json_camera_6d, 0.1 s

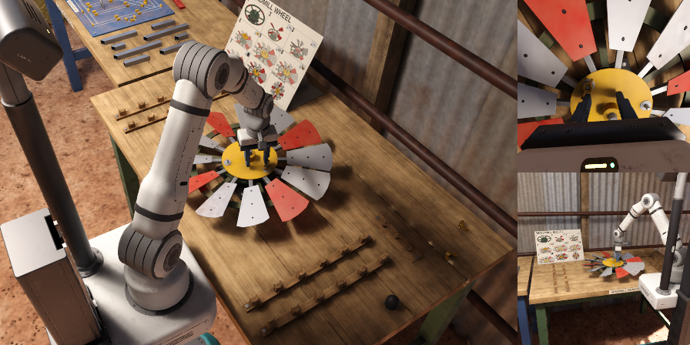R -6 -36 1544, -2 68 73, -97 16 -18, 46. Base. Camera 1202, 2 -68 -73
{"arm": {"position": [-0.006, -0.036, 1.544], "rotation": [0.243, 0.711, -0.660, -0.970, 0.162, -0.182], "gripper": 0.046}, "base": [0.000, 0.000, 0.000]}

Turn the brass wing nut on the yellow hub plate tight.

{"arm": {"position": [0.012, -0.027, 1.535], "rotation": [0.243, 0.714, -0.656, -0.970, 0.164, -0.181], "gripper": 0.047}, "base": [0.000, 0.000, 0.000]}
